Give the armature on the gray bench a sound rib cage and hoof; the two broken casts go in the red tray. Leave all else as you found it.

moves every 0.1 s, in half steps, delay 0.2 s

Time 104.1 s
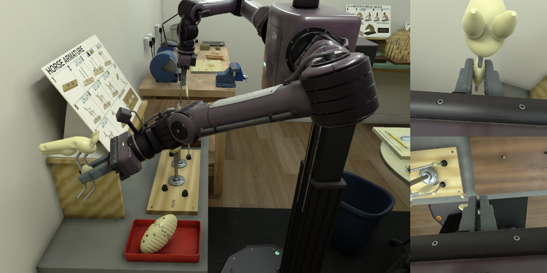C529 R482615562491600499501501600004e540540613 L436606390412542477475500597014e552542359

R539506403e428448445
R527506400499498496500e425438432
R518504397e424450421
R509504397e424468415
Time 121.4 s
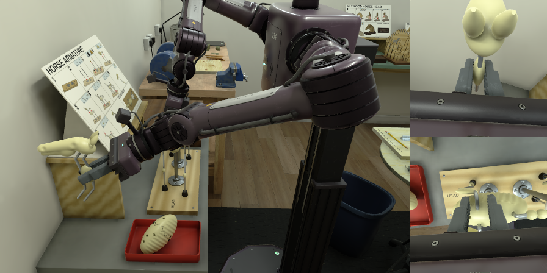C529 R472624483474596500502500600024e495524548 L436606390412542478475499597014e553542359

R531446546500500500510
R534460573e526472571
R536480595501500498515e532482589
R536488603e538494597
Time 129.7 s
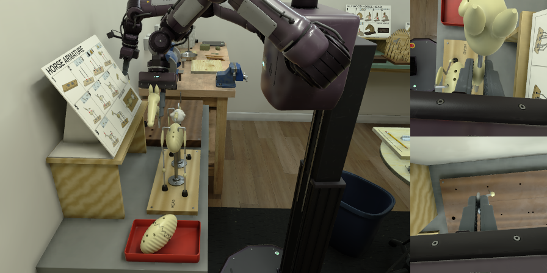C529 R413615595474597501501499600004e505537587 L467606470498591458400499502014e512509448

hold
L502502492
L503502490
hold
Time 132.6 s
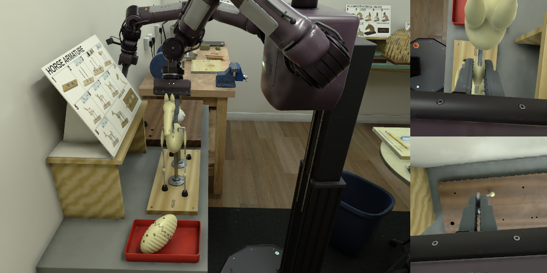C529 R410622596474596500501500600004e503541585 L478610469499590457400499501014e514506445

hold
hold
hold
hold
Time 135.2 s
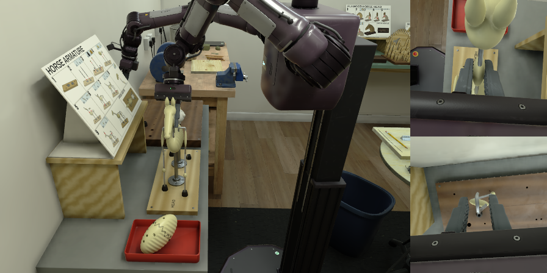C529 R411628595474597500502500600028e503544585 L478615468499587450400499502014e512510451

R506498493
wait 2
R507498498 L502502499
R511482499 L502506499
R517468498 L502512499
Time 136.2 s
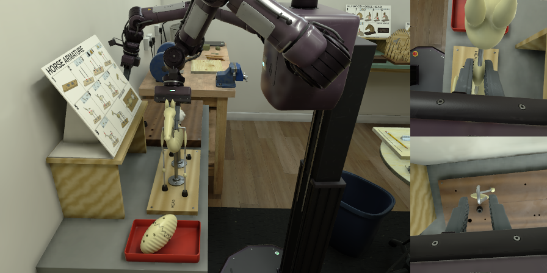C529 R416622594472596500502500600028e513540596 L478617468499587450400500502014e511512452

R585550492499506518500 L502502499
R584552490501504519500
R582554489501504519500
R578558488501506519507
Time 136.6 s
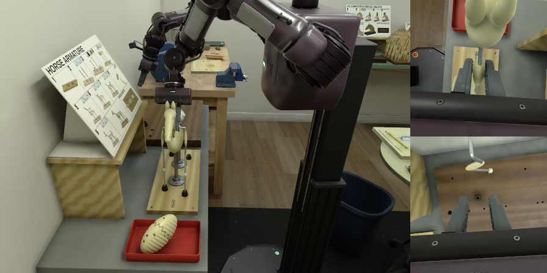C529 R432628594461592502505500600028e529544609 L478618468499586449400500502024e511512452

R572566488502506523500 L503502497
R557572489503508528522
R522578487502510530500
R485582486504508530531e459518489
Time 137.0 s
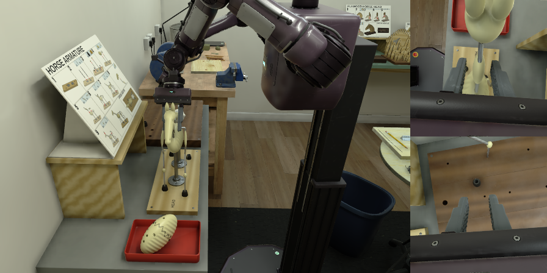C529 R448641592447585505510500600028e549552617 L478618468499586450400500502034e511513452

R462576488504506524500e435532480
R455564490504504518506
R460548495501502511500
R471532500500500506500
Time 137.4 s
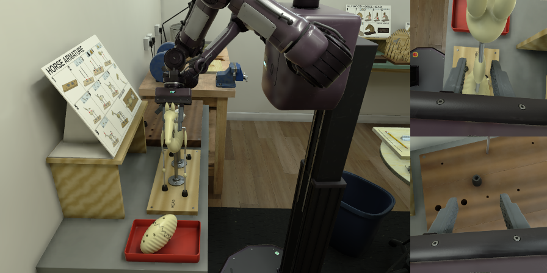C529 R446659590431571512517500599060e540559614 L478618468499586450400500502034e511513452

R485514500
R497504497
R501500496500500500500
hold
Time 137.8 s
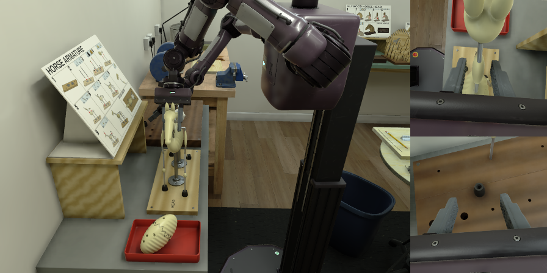C529 R441665590428568513518500598060e535562612 L478618468499586449400500502034e511512452

R501500498
hold
R501500498
R498502499
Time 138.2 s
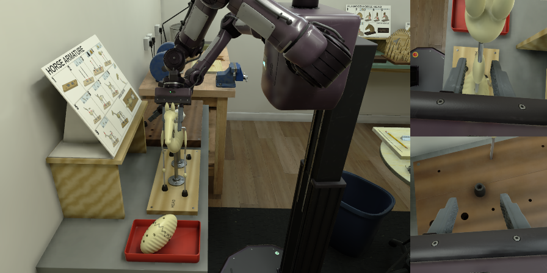C529 R441665590428568513518500598060e535562612 L478618468499586449400500502034e511513452

hold
hold
hold
L503486505
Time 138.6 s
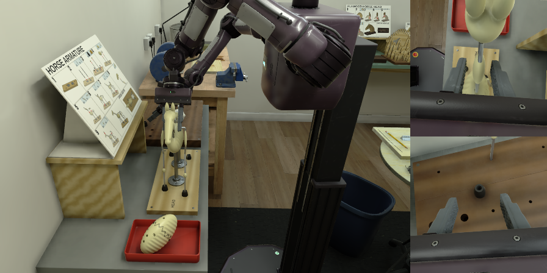C529 R440665590428568513518500598060e535562611 L478618468499586449400500502034e511513452

L504468516e506494502
L514456526504508501500
L523456529508516500500
L533470523511524497500e522462481
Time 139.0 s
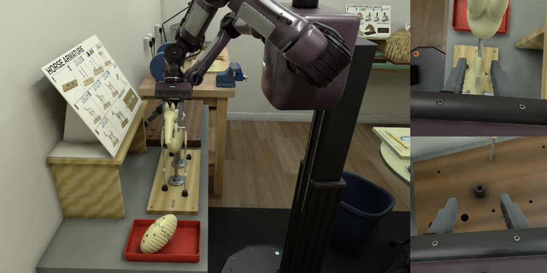C529 R440666590428569513518500598060e535562612 L479612472498587451400500504034e513510452

L540490519516528496500e516466471
L543498516516530494500
L541500515516532494500
L539502517516532494500
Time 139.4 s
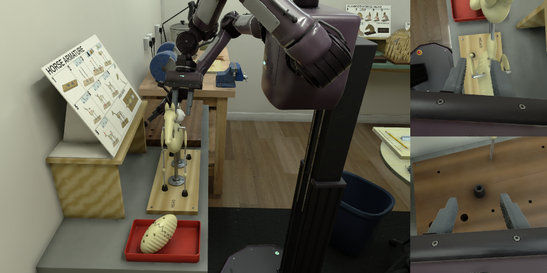C529 R440665590428568513518500598060e534562611 L486608477491591460402500522034e516504447

L538504519514532494503
L536508520512532495500
L532514521512532495505
L525522523510532494500
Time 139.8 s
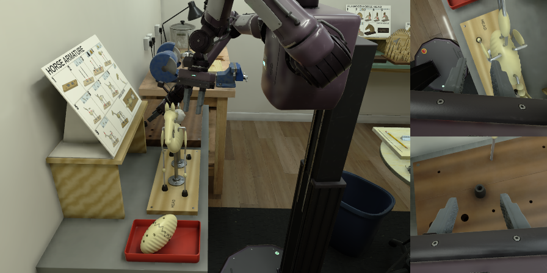C529 R440665590428568513518500598060e534562611 L495608482487596474412501548034e517501438

L518528524506534493508
L515532527504536493500e495508517
L513536528504534495503e496510522
L511536528504534495500e492514521
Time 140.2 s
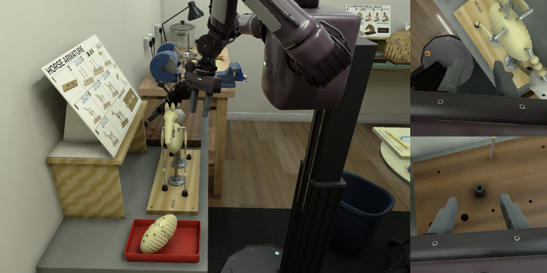C529 R440665590428568513518500598060e534562611 L499613487486597482426502567042e516502437

L511536528504536495504e490514520
L512536526504534495500e492514521
L512536526504534495503
L513536528504534495500
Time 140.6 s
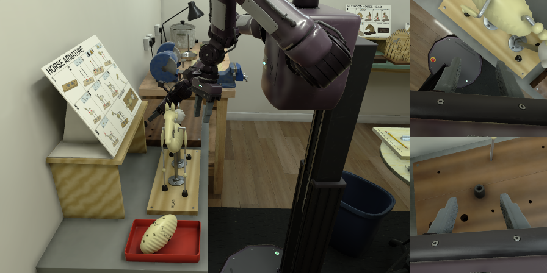C529 R440665590428568513518500598060e535562611 L501622494486598489449503586049e514506444

L513536528505534495503
L511538528505536495500
L511540528503536497503e485530523
L510546532502534501500e476546520
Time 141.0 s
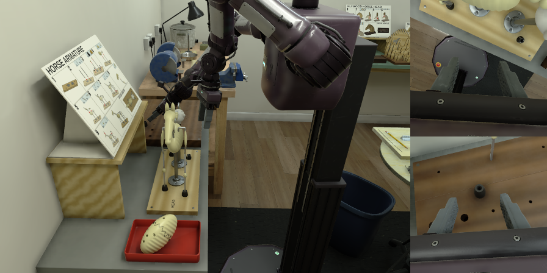C529 R440665590428568513518500598060e535562611 L503630501488599495474502597055e512510448

R502500499 L508548531504532501500e470560512
L505530520502520501500e467560491
Le468558475
Le470558467
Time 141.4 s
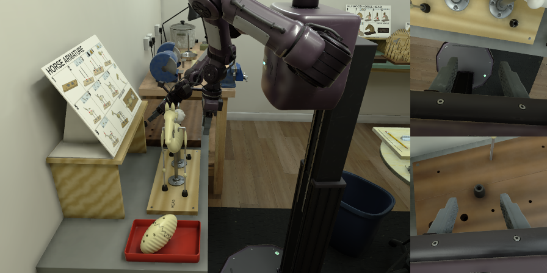C529 R440665590428569513518500598060e535562611 L504638507488599499496500600058e507519451

Le473560470
Le478564475
Le482566476
Le485570477
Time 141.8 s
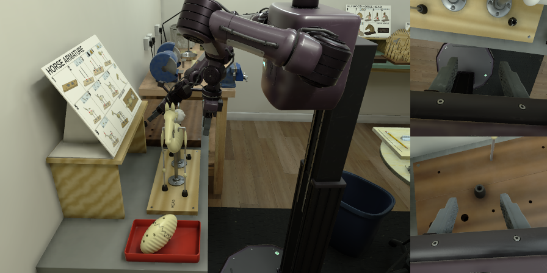C529 R440665590428568513518500598060e535562612 L504638507488599499496500600058e501532445

Le491566481
L503512505501506502503e497552497
L504540524502520507500e502522523
L502566538503528511500e506510547
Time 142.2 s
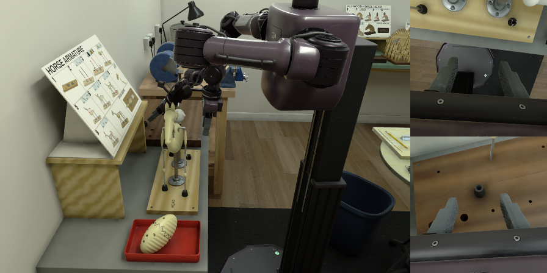C529 R440665590428569513518500598060e535562612 L504639508488599500498500600058e497550440

L498580545502528517500e510524555
L494580544502526521503e510542546
L492568537506520522500e514556533
L491554526506514522500e510558515
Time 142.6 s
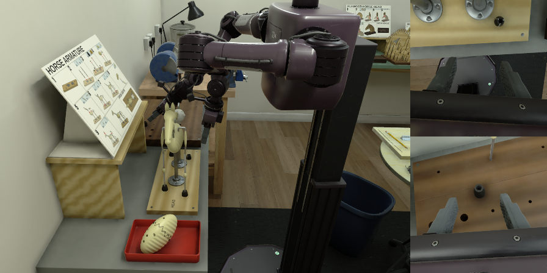C529 R440665590428568513518500598060e535562611 L503655517476597505519500598061e499556451

L489538518506508522500e511554507
R497504497500500500488 L489528511506504522500e510544503
R487516503 L489520509507502521500e510538501
R476526506499500502475 L487516509507500521500e509536498
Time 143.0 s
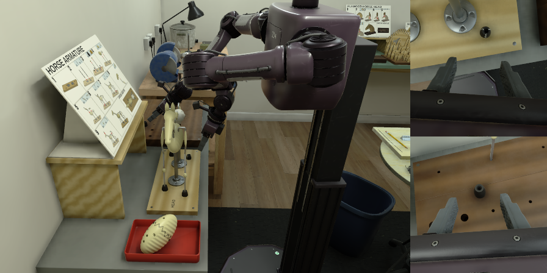C529 R440665590428568513518500598060e535562612 L501664522463592510526500597061e501566453

R467532506501502502500 L488514507505500518500e509536496
R468532504502502501474 L488514507505500518500e510534494
R475524501 L488514507505500520500e510534494
R485516502500500500464 L492514506505500518500e509528496
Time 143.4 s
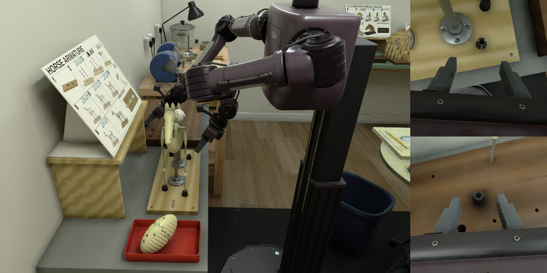C529 R433672591428568514519500598036e527566607 L497668524449585514526500596061e504576452

R496508501 L495512505506500516500e510520501
L495510505505500512500e506510502
L499506502502500507500
hold
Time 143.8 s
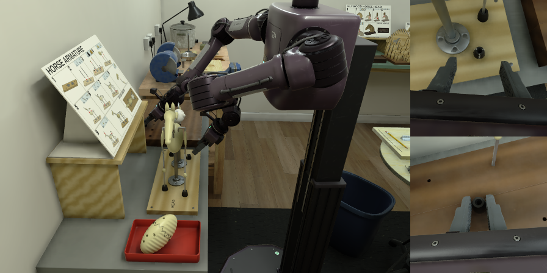C529 R430674592428568513519500598020e525568605 L495670526440578517526500596061e506581452

L501500498
L501500498
hold
L502502499500500500487
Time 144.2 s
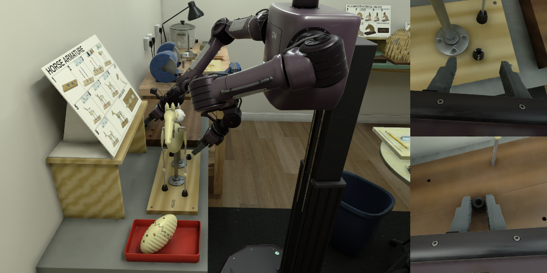C529 R430674592428568514518500598020e525568605 L495670526438577517526500596061e506581452

L494512500e501504496
L482526504500500500474e504510495
L474536505e505512497
L471540507500502500480e506514500
L475536508e507514498
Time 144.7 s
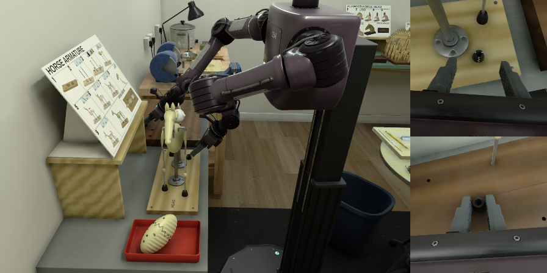C529 R431674592428568514519500598020e525568605 L492674527438577517526500597047e507584452

L482526505e507516496
L489514501e505510495
L499506498
hold
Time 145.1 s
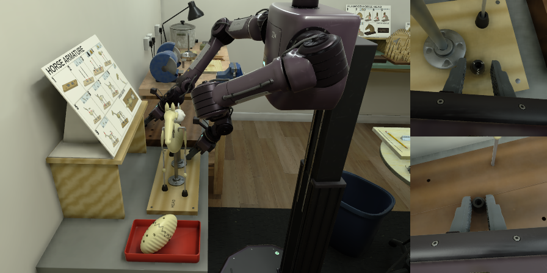C529 R431674592428568514519500598020e525568605 L487681528438577517527500596034e508587451

L502502499500500500466
L501500498
hold
hold
